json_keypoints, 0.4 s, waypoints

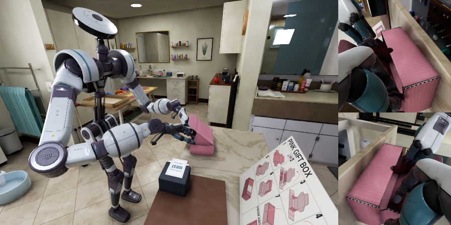R 676 -56 102, 91 4 -41, -5 100 0, 21, tips 22 29 153, 23 87 155, 9 55 91. L 673 139 90, 90 18 -40, -19 98 1, 0, tips 22 -48 152, 25 -65 154, 9 -56 78. Base. Camera 835 -812 585, -34 86 -38, 93 36 -3
{"right": {"points": [567.0, -61.4, 151.2, 677.2, -76.7, 101.8, 675.2, -35.7, 101.6], "thumb": [21.5, 29.4, 153.1], "index": [22.7, 86.7, 155.0], "middle": [8.7, 54.9, 91.1]}, "left": {"points": [565.4, 117.0, 138.0, 671.3, 148.4, 89.9, 675.2, 128.7, 89.7], "thumb": [21.5, -48.3, 151.6], "index": [25.0, -65.2, 154.0], "middle": [8.9, -56.1, 78.4]}, "base": [0.0, 0.0, 0.000]}

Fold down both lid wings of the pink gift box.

{"right": {"points": [570.8, -110.7, 178.1, 666.3, -151.9, 109.9, 671.7, -86.4, 109.6], "thumb": [21.5, 11.8, 153.1], "index": [21.7, 104.5, 154.2], "middle": [8.7, 54.8, 92.4]}, "left": {"points": [566.0, 117.1, 136.4, 671.5, 148.9, 87.9, 675.4, 129.3, 87.5], "thumb": [24.4, -72.1, 141.6], "index": [30.1, -41.3, 141.5], "middle": [8.9, -56.1, 78.3]}, "base": [-0.2, -0.2, 0.000]}
